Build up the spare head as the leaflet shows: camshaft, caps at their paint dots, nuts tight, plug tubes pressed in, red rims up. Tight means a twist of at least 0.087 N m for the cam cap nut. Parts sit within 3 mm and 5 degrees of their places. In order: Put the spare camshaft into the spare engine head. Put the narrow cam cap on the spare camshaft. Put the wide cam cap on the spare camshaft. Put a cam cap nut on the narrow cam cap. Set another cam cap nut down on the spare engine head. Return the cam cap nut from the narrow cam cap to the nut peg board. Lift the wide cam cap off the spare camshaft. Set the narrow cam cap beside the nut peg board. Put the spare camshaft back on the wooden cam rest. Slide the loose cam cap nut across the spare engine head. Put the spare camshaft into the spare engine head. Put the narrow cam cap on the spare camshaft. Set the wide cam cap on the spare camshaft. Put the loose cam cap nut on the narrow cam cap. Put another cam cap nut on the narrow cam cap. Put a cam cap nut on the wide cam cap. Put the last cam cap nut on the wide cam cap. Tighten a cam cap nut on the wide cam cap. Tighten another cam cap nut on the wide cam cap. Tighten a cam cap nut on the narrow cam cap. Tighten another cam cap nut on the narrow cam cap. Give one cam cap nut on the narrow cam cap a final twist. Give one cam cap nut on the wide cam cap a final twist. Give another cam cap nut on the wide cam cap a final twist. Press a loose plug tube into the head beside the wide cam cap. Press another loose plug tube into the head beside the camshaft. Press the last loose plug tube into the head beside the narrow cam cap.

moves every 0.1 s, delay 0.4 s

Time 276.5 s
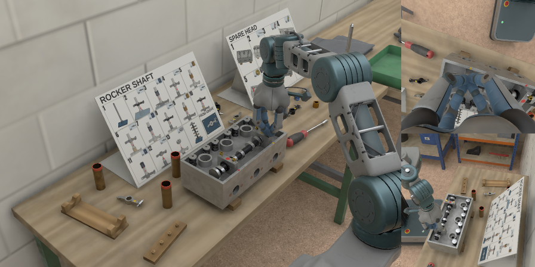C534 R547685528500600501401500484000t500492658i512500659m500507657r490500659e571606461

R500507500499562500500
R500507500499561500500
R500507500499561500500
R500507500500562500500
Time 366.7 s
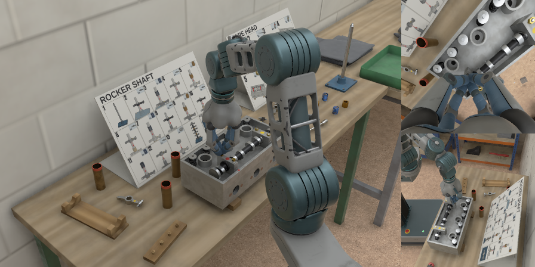C534 R511683503500600500587500451000t500493658i512500660m500507657r488500660e539587444

R501500500499440500500
R500500500499440500500
R500501500500439500500
R500500500500439501500
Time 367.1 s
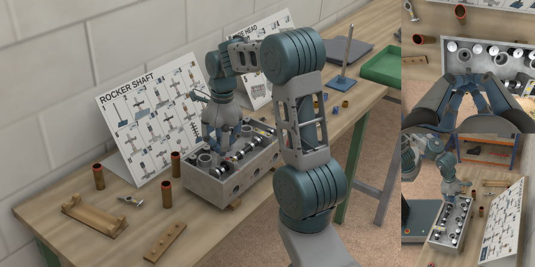C534 R511683503500600500588500548000t500493658i512500660m500507657r488500660e543587446

R500500500500440500500
R500500500500440500500
R500500500500439500500e507504503
R500500500500439500500
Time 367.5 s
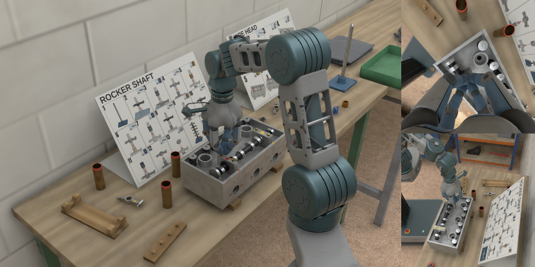C534 R511683503500600500528500596000t500493658i512500660m500507657r488500660e545588447

R500500500500440500500
R499500500500440500500
R500500500500439500500
R500500500500439500500
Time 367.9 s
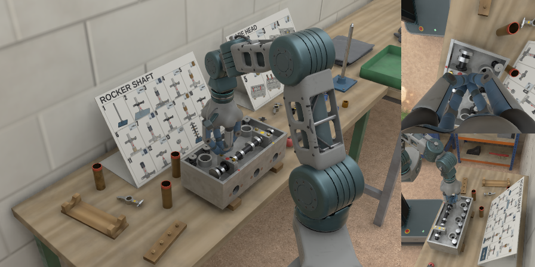C534 R511683503500600500442500582000t500493658i512500660m500507657r488500660e547589448

R500500500500439500500
R500500500500440500500
R500500500500440500500
R500500499501439500500
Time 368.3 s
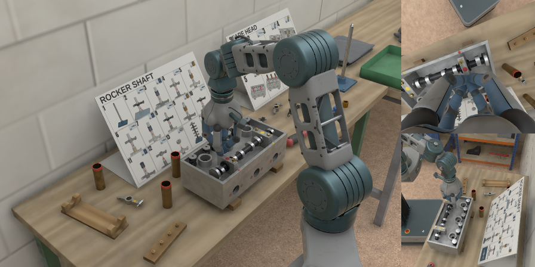C534 R511683503500600500400500506000t500493658i512500660m500507657r488500660e549590449

R500500500501439500500e506503501
R500500500500439500500
R501502500500444500500
R500509500500465500500
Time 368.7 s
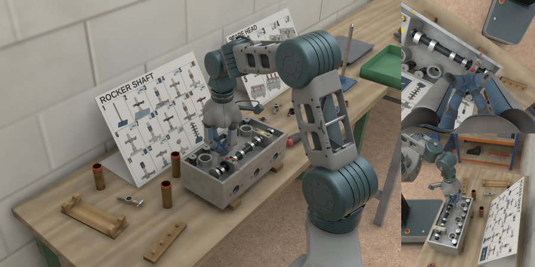C534 R511683503500600500442500419000t500493658i512500660m500507657r488500660e550590449

R500515499500491500500
R500512500500522500500
R500508499500547500500
R500508499499559500500
